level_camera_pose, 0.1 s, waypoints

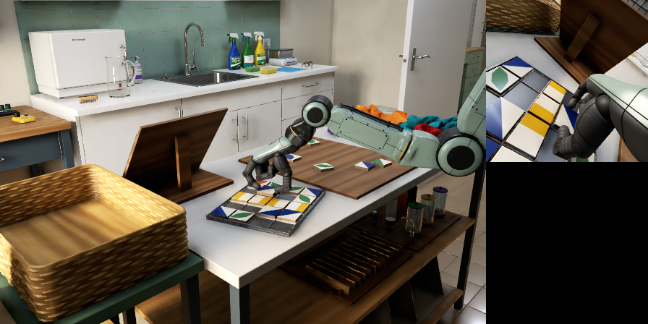R 58 468 1113, -3 100 -5, -89 0 46, 26, tips 22 26 129, 23 86 131, 8 54 76, -13 51 67. Base. Camera 488, -1 32 95, 100 2 0
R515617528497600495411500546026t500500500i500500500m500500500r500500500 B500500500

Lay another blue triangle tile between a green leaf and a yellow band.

R515619528497600494411500546010t501507498i501493498m500499500 B501500500
